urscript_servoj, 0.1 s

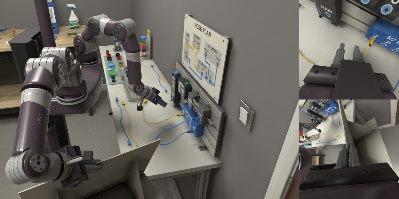R joints 84 50 18 51 -146 -101 -103, 223 -589 309, 49 61 -62, 36 -79 -49, 7. L joints -37 47 29 101 70 -46 -3, 466 68 117, 64 37 -68, 51 -86 1, 27. Torso joints 819. Base. Camera 367 -1121 847, 2 86 -51, 100 -2 0
servoj([1.4701, 0.8713, 0.3213, 0.8816, -2.5508, -1.7598, -1.7905]) # right
rq_move(236) # right
servoj([-0.6500, 0.8159, 0.5077, 1.7546, 1.2233, -0.8030, -0.0608]) # left
rq_move(183) # left
set_torso([0.819])
set_base([0.000, 0.000, 0.0000])

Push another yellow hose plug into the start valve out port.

servoj([1.4706, 0.8744, 0.3191, 0.8791, -2.5502, -1.7650, -1.7874]) # right
rq_move(254) # right
servoj([-0.6029, 0.8047, 0.5271, 1.7986, 1.3571, -0.8278, -0.0071]) # left
